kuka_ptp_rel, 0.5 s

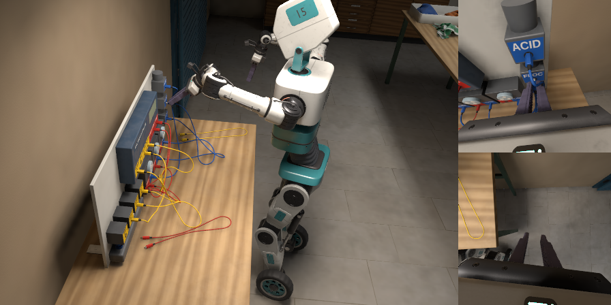R joints 132 90 -127 114 -92 81 -161, 415 -439 191, 25 2 -97, 10 -100 0, 32. L joints 106 12 -111 87 58 -77 100, 647 75 241, 71 21 -67, 29 -96 0, 11. Torso joints 389. Base. Camera -196 1679 1274, 25 -76 -59, -93 -35 6

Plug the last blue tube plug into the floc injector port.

R: PTP_REL {A1 -0.07, A2 -0.23, A3 -0.07, A4 -0.13, A5 0.06, A6 -0.12, A7 0.06}
L: PTP_REL {A1 -0.56, A2 0.13, A3 -0.48, A4 -1.71, A5 -1.27, A6 1.02, A7 -0.72}
L: GRIP(0.4)
